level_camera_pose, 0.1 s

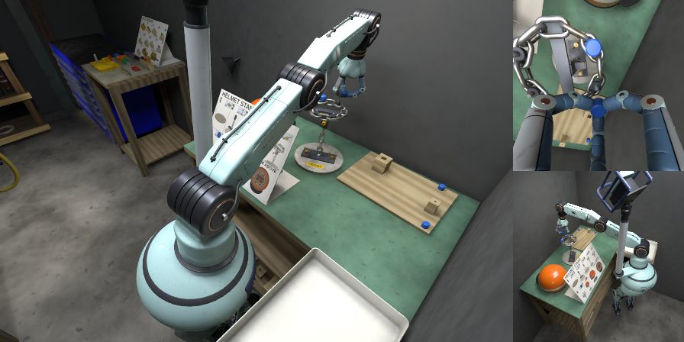R 327 453 940, -1 99 11, 84 -5 55, 16, tips 0 -16 132, 13 7 131, -15 8 132. Base. Camera 738, -1 66 75, 100 1 0
R582613485499599511584495555016t500500500i500500500m500500500 B500500500

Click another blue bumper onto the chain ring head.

R579614487498599512581494559002t500515489i481490486m522486479
